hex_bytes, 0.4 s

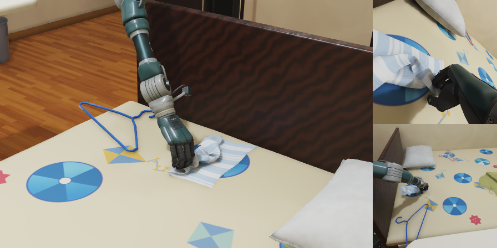R 2 790 1309, 1 100 -2, 61 -2 -79, 25, tips 15 27 124, 21 68 126, 4 67 125, -13 67 122, -28 69 110. Camera 805, 1 46 89, 100 -2 0

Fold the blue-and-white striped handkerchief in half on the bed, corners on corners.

7A8681806800800800BEA8008008008017F1801800800800800800800800800800
